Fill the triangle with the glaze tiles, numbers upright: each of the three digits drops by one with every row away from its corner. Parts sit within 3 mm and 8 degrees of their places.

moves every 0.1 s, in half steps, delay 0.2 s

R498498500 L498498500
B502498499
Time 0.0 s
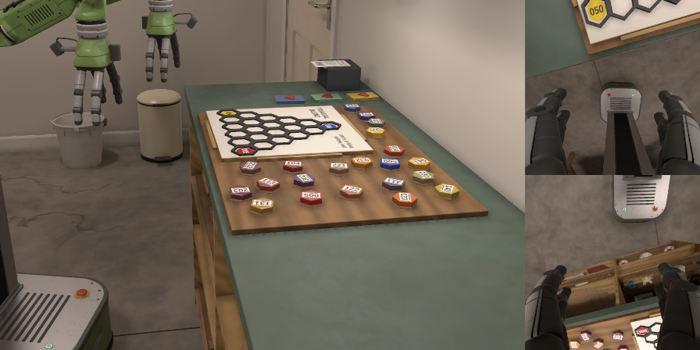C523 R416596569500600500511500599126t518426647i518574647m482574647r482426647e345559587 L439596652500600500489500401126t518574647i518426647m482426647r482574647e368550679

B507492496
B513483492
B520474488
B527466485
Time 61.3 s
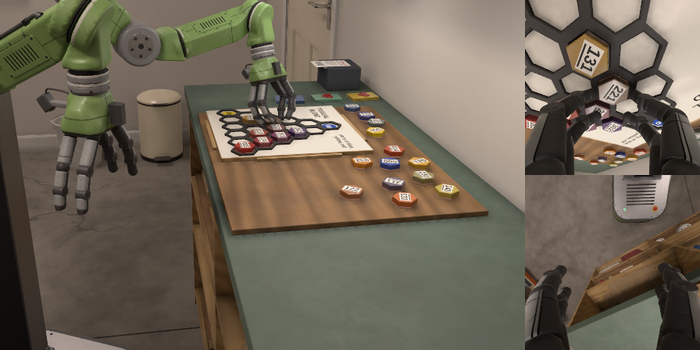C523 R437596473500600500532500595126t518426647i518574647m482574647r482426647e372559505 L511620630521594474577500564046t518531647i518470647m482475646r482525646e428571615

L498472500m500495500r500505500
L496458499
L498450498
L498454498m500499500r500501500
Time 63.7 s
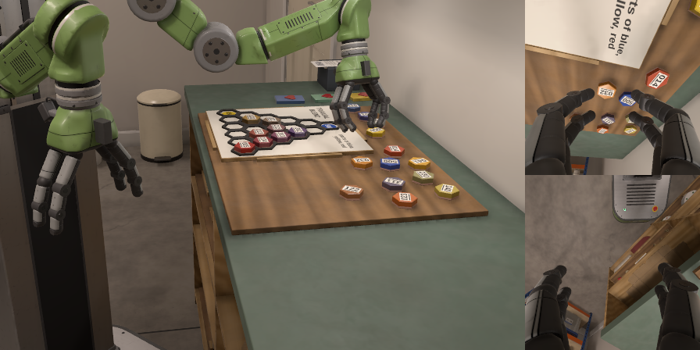C523 R438596457500600500560500580126t518426647i518574647m482574647r482426647e386559507 L557608583513594468593500537051t518534647i518466647m482466647r482534647e475568594

hold
hold
hold
hold
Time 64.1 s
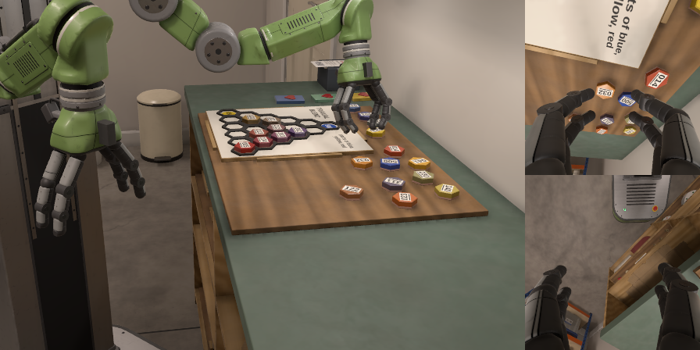C523 R439596456500600500560500580126t518426647i518574647m482574647r482426647e387559507 L558608583512594468593500537051t518534647i518466647m482466647r482534647e476568594

hold
L501500506502504500500
L507502517504510501500
L514504544507520503500
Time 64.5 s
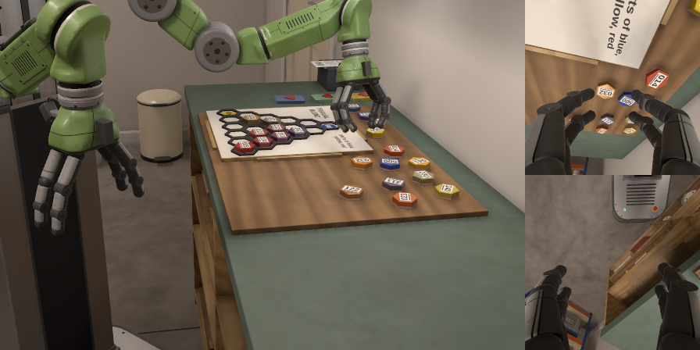C523 R439596457500600500560500580126t518426647i518574647m482574647r482426647e387559507 L558608583513594468593500536051t518534647i518466647m482466647r482534647e476568594

L521506569513532504500
L529508590517540503500
L530510598518546501500
L531510602520548500500
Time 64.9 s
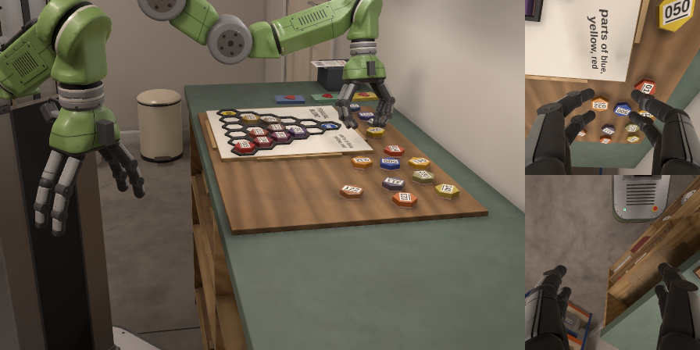C523 R439596456500600500560500580126t518426647i518574647m482574647r482426647e387559507 L561609591506596472597500523051t518534647i518466647m482466647r482534647e482564597

L529512604520548498500
L529512604520548496500
L529518600521546494500
L527520595519542492500
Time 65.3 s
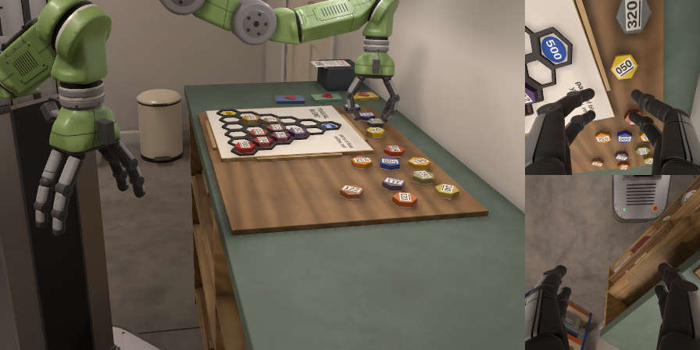C523 R439596457500600500560500580126t518426647i518574647m482574647r482426647e387559507 L568612613498599484599500488051t518534647i518466647m482466647r482534647e494555604

L521522582515536493500
L514520554511526494500
L505518530507514495500
L502514510
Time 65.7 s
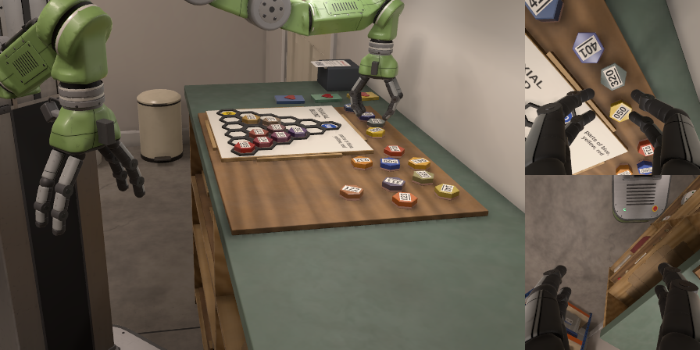C523 R439596457500600500560500580126t518426647i518574647m482574647r482426647e387559507 L574617634498600496591500458051t518534647i518466647m482466647r482534647e502548611

L500506502
hold
L496500499
hold
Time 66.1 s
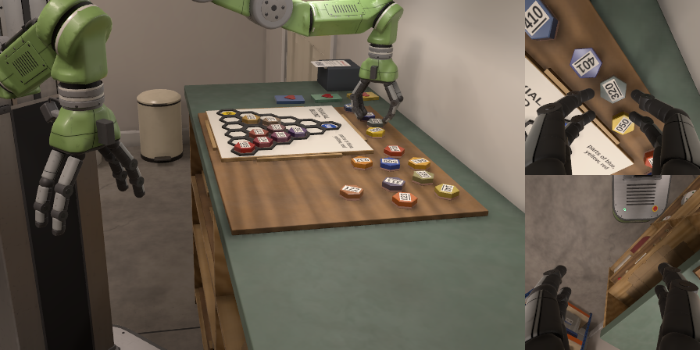C523 R439596456500600500560500580126t518426647i518574647m482574647r482426647e387559507 L575620638500600499588500453051t518534647i518466647m482466647r482534647e503548612

hold
L498510498500502500500t500497500i500503500m500503500r500497500
L498524498t500496499i500505499m500505499r500495499
L498524498t500498500i500502500m500502500r500498500
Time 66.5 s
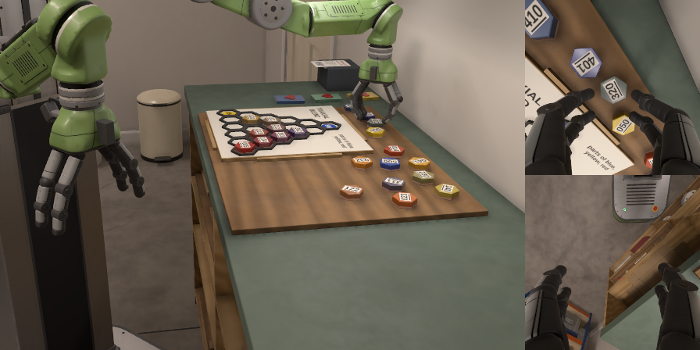C523 R439596457500600500560500580126t518426647i518574647m482574647r482426647e387559507 L575620638500600499588500453051t518534647i518466647m482466647r482534647e503548612

L498514498t500495500i500505500m500505500r500495500
Li500505500
Lt500495500m500504500r500496500
L496486499t500499500
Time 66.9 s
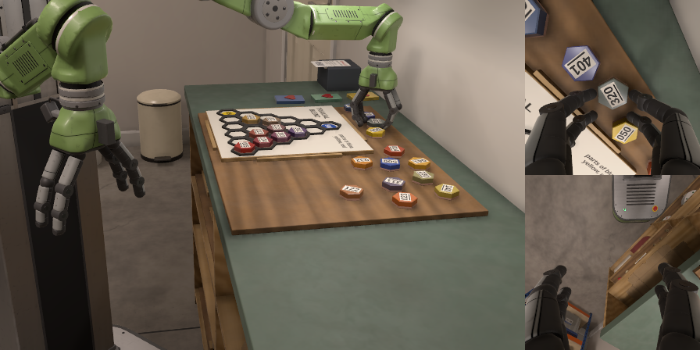C523 R439596456500600500560500580126t518426647i518574647m482574647r482426647e387559507 L575625637500600499588500452045t518530646i518470647m482470646r482530646e504548612

L496474499t500497499i500505499m500504499r500496499
L494462499502494500500m500503499r500497499
L489456498500484500500t500495499i500506499m500504499r500496499
L479460498500462500500
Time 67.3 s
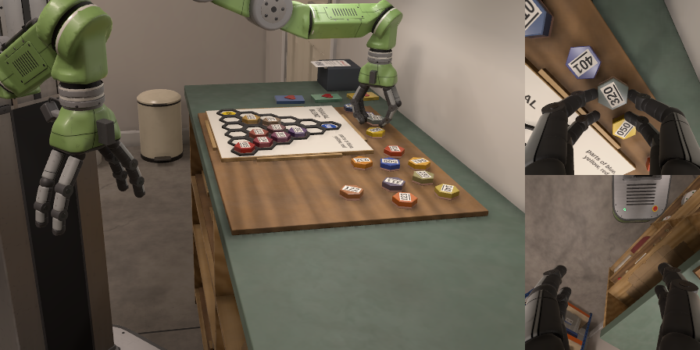C523 R439596457500600500560500580126t518426647i518574647m482574647r482426647e387559507 L575622637500600500588500453039t518528647i518472647m482475646r482525646e503549612

L469468499500438500500
L461482499500422500500
L457492500500414500500
L456498502498410502500
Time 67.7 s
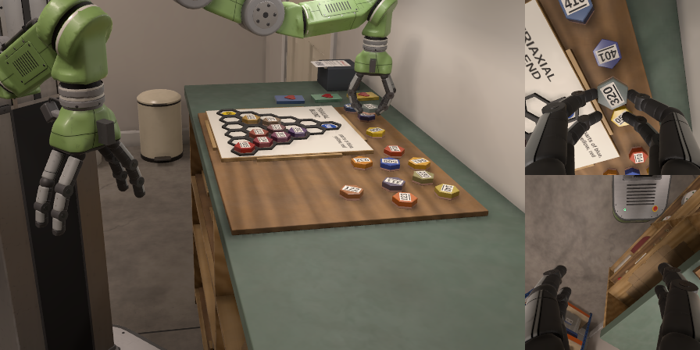C523 R439596456500600500560500580126t518426647i518574647m482574647r482426647e387559507 L571615637501600500599499484039t518527647i518472647m482477645r482523645e498551611

L456498506498410502500
L457498508500410500500
L455500508500410500500
L451498509500410502500
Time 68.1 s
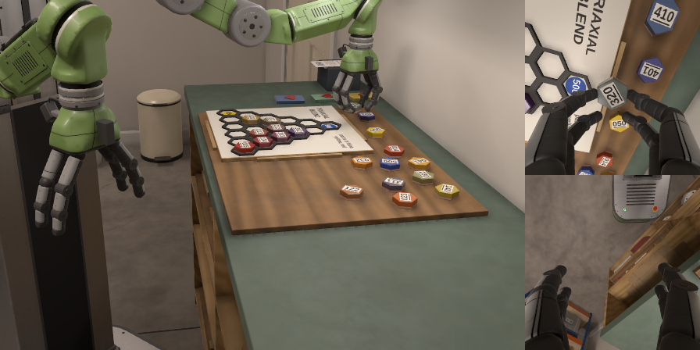C523 R439596456500600500560500580126t518426647i518574647m482574647r482426647e387559507 L562614638500600500588500548039t518527647i518472647m482477645r482523645e491558610

L449498511500410502500
L450498513500410500500
L448498514500410500500
L446498514498410500500
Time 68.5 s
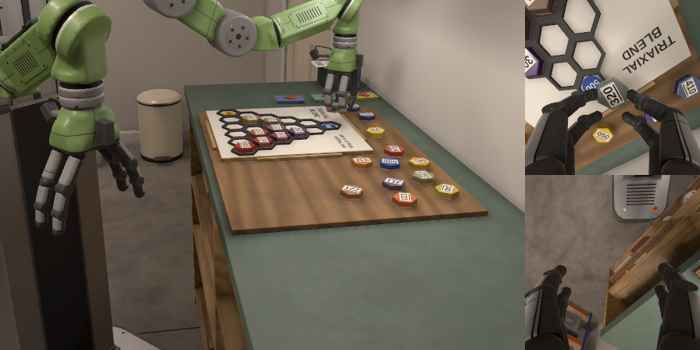C523 R439596456500600500560500580126t518426647i518574647m482574647r482426647e387559507 L553614640500600500547500588039t518527647i518472647m482477645r482523645e483563609

L442500515498410502500
L439500513500410502500
L437498513500410502500
L435500514500410500500
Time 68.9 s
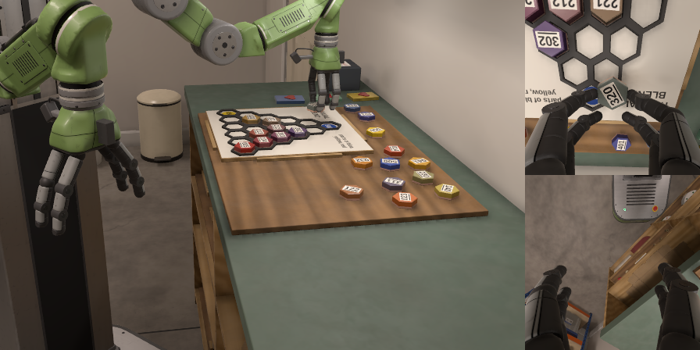C523 R439596457500600500560500580126t518426647i518574647m482574647r482426647e387559507 L540614643500600500474500596039t518527647i518472647m482477645r482523645e475568608

L435502512500412500500
L439504509500420502500
L446502506500430502500
L464504505500454500500
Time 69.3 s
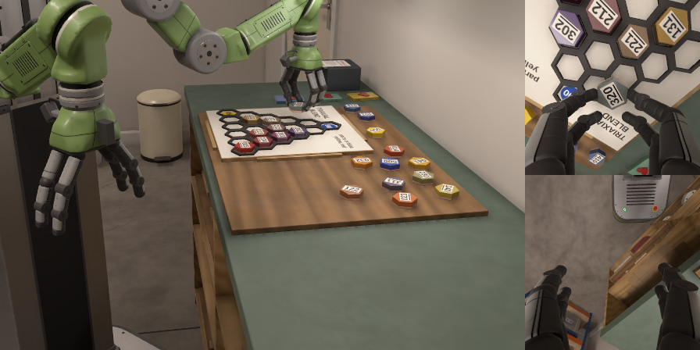C523 R439596456500600500560500580126t518426647i518574647m482574647r482426647e387559507 L527615646501600500420500560039t518527647i518472647m482477645r482523645e466572606

L480506502498476500500
L492508499498490500500
L496508501
L498506500
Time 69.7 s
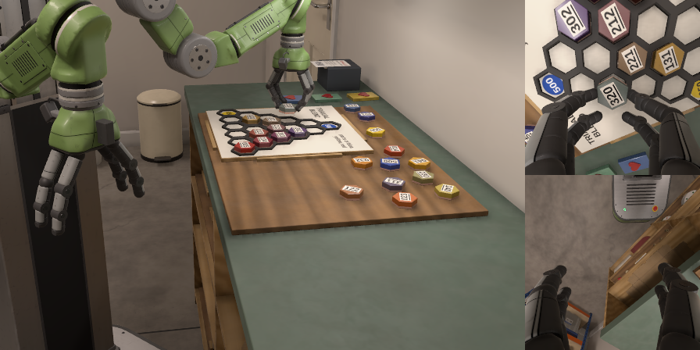C523 R439596456500600500560500580126t518426647i518574647m482574647r482426647e387559507 L521616647500600500406500534039t518527647i518472647m482477645r482523645e460575604

L498504500
hold
hold
hold
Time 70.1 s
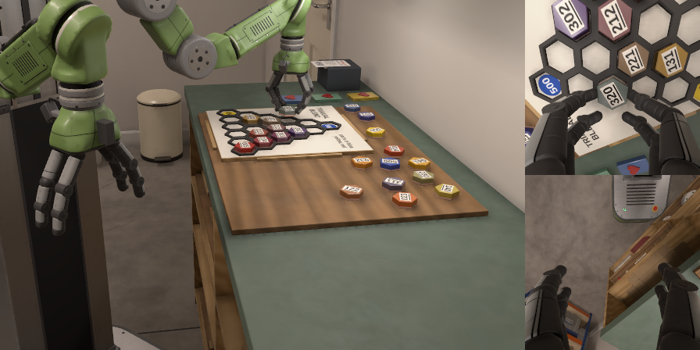C523 R439596456500600500560500580126t518426647i518574647m482574647r482426647e387559507 L521618647500600500406500534039t518527647i518472647m482477645r482523645e460575604

L500512500500502500500
L500524502t500497499i500505499
L500522502t500499500i500502500
L498512500t500501500i500499500m500499500r500501500
Lt500501500i500498500m500498500r500502500
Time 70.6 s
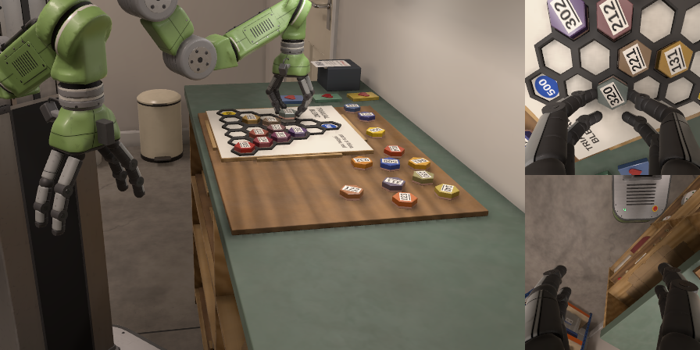C523 R439596456500600500560500580126t518426647i518574647m482574647r482426647e387559507 L521619647500600500406500534039t518527647i518472647m482477645r482523645e460576604

Lt500502500i500498500m500497500r500503500
Lt500502500i500497500m500497500r500503500
Lt500503500i500497500m500496500r500504500
Li500498500m500495501r500505501
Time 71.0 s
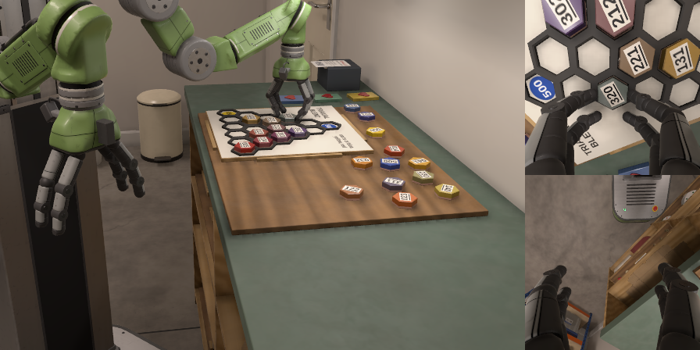C523 R439596457500600500560500580126t518426647i518574647m482574647r482426647e387559507 L521622647500600500406500534042t518528647i518471647m482476645r482524645e460576604

L498498500m500495501r500505501
L498488500t500503500i500497500m500494501r500506501
L500476500502502500500
L507468495500506500500
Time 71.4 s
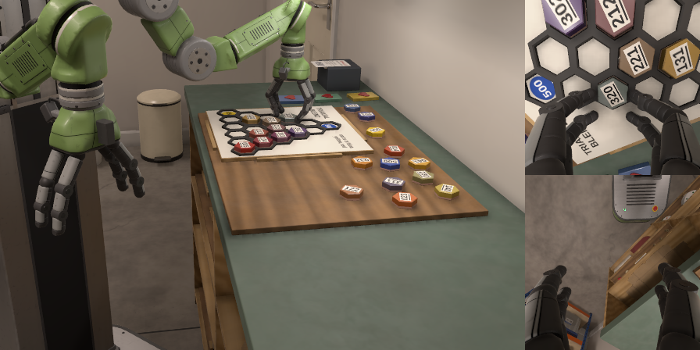C523 R439596456500600500560500580126t518426647i518574647m482574647r482426647e387559507 L521622647500600500406500534047t518531647i518468647m482470646r482530646e460576604

L523468490500514500500m500498500r500502500
L559478477500534500500
L595492464500554500500
L622498455500570500500
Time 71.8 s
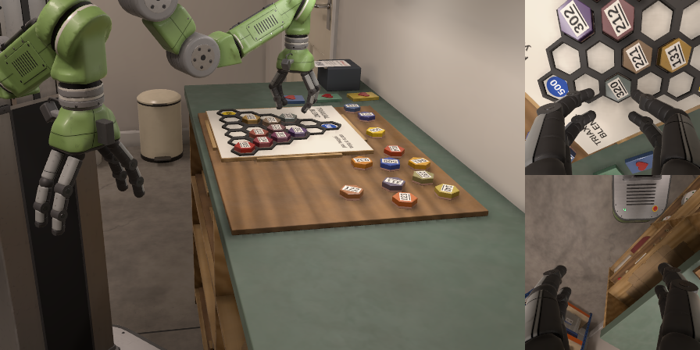C523 R439596456500600500560500580126t518426647i518574647m482574647r482426647e387559507 L525616646500600500409500542052t518534647i518466647m482467646r482533646e462574604

L635500449500578500500
L638500444500582498500
L634502441500580498500
L620506445499574496500
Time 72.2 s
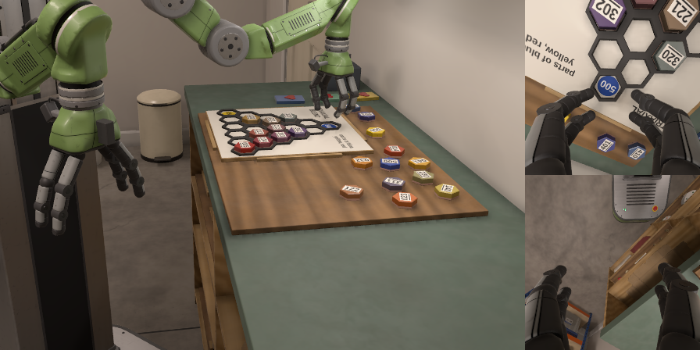C523 R439596457500600500560500580126t518426647i518574647m482574647r482426647e387559507 L551616636499600501442499581052t518534647i518466647m482466646r482534646e479568607

L603510453499564496500
L568514469499544496500
L536514483499524496500
L511512494
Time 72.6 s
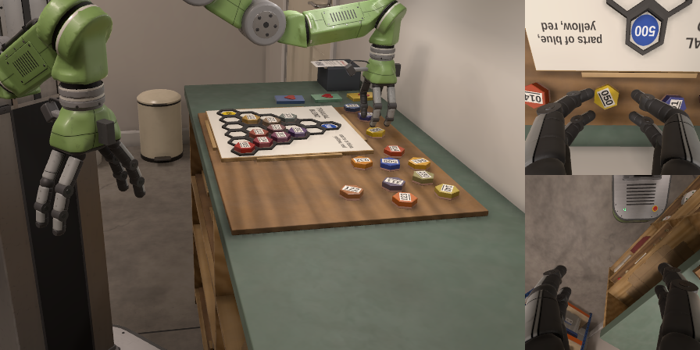C523 R439596456500600500560500580126t518426647i518574647m482574647r482426647e387559507 L576618625499600500489499599052t518534647i518466647m482466646r482534646e499556606

L502504498
L498502500500500498500
hold
hold
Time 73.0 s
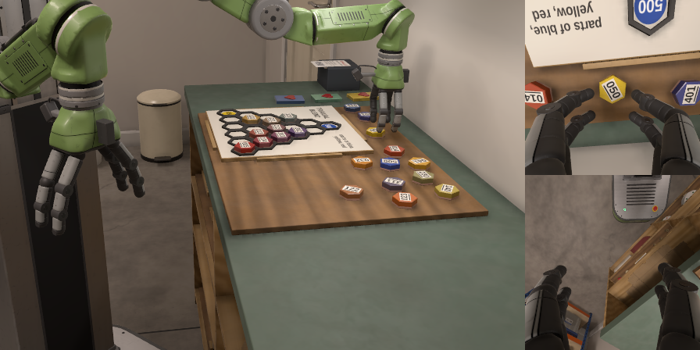C523 R439596457500600500560500580126t518426647i518574647m482574647r482426647e387559507 L578620624500600500495500600052t518534647i518466647m482466646r482534646e504552605

hold
L496510499500502500500t500499500i500502500m500501500r500499500
L496522499t500496499i500506499m500505499r500495499
L496522499t500498500i500503500m500502500r500498500
L496512499t500495500i500505500m500505500r500495500
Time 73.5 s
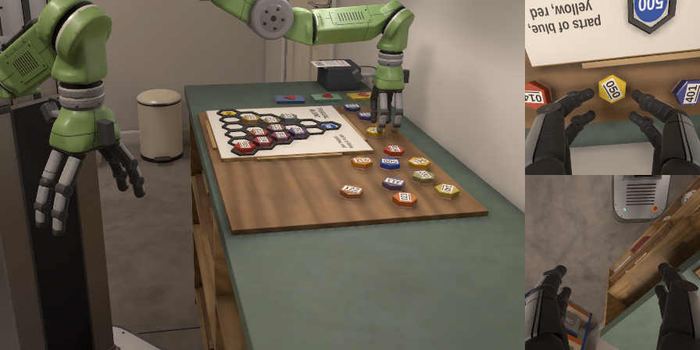C523 R439596456500600500560500580126t518426647i518574647m482574647r482426647e387559507 L579622624500600500496500600052t518534647i518466647m482466646r482534646e504552606

L496504499t500496500i500505500m500504500r500496500
Lt500495500i500505500m500504500r500496500
L498486500t500499500i500501500m500501500r500499500
L496474501500502500500t500497499i500505498m500504499r500496499
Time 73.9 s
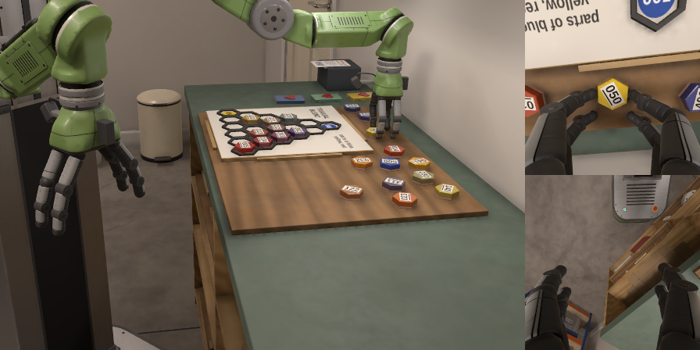C523 R439596457500600500560500580126t518426647i518574647m482574647r482426647e387559507 L578625624500600500496500600042t518529647i518471647m482471646r482529646e504552606

L488462502500506500500
L472456505500514500500t500496499i500506498m500504499r500496499
L441458513500532500500i500505499
L409468523500552500500
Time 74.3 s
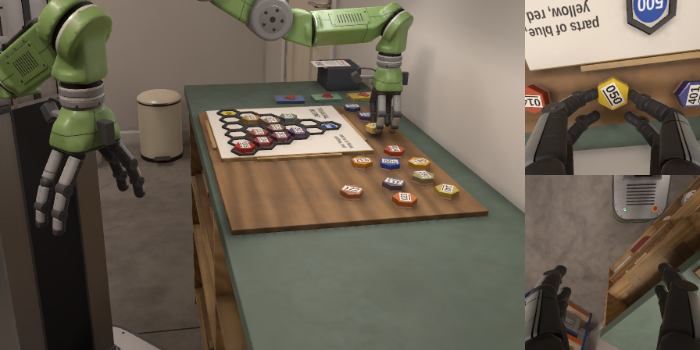C523 R439596456500600500560500580126t518426647i518574647m482574647r482426647e387559507 L578621624500600500498500600039t518528646i518473646m482474646r482526646e503553605

L381484530500566500500
L370494532500574502500
L364498535500576502500
L362500535500578502500
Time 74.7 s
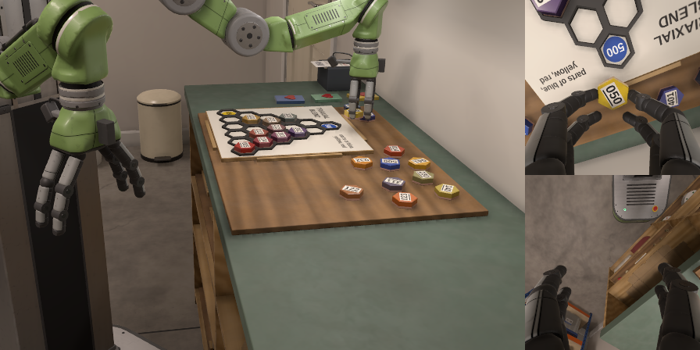C523 R439596456500600500560500580126t518426647i518574647m482574647r482426647e387559507 L561614628501600500531499595039t518528646i518473646m482476645r482524645e487563605

L361502538501578504500
L359500538501578504500
L357500540500578502500
L357500540500578502500
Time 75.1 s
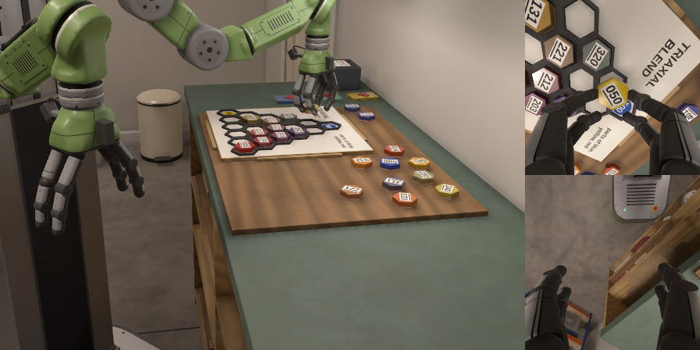C523 R439596457500600500560500580126t518426647i518574647m482574647r482426647e387559507 L533614636501600500577499564039t518528646i518473646m482476645r482524645e465570602

L355502543500578502500
L358502544501576504500
L369506542501570504500
L389508537500560502500
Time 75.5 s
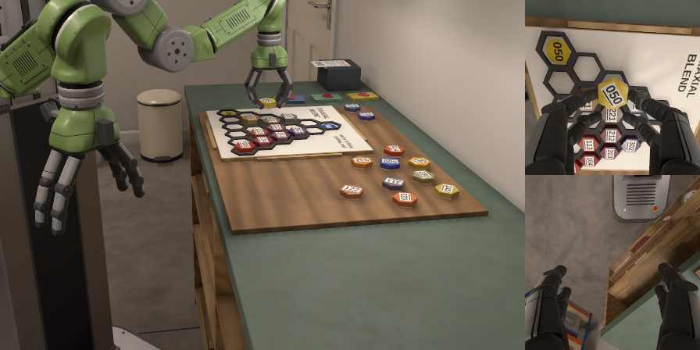C523 R439596456500600500560500580126t518426647i518574647m482574647r482426647e387559507 L507614643502600500598498519039t518528646i518473646m482476645r482524645e446569595

L423508526500542502500
L458508516502524502500
L483510507
L494510503
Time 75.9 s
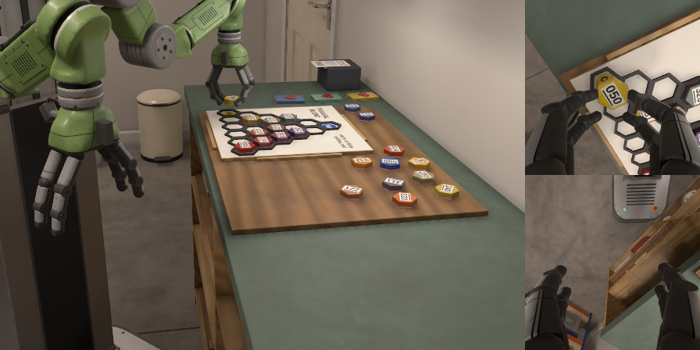C523 R439596456500600500560500580126t518426647i518574647m482574647r482426647e387559507 L480615652501600499596499470039t518528646i518473646m482476645r482524645e440566588

L498508500500500502500
L498504500
hold
L498500500
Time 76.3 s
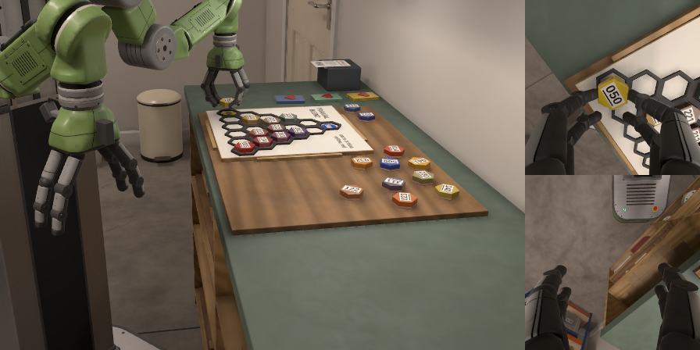C523 R439596456500600500560500580126t518426647i518574647m482574647r482426647e387559507 L478617653500600500594500466039t518528646i518473646m482476645r482524645e440567587

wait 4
L500500500
hold
hold
hold
L500512502500502500500
L500524502i500504499
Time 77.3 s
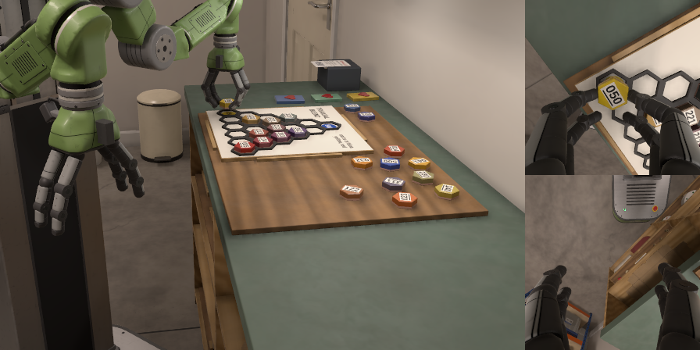C523 R439596456500600500560500580126t518426647i518574647m482574647r482426647e387559507 L478618653500600500594500466039t518528646i518473646m482476645r482524645e440567587

L498522500t500499500i500501500
L498512500t500501500i500499500m500499500r500501500
Lt500502500i500499500m500498500r500502500
Lt500502500i500498500m500497500r500503500
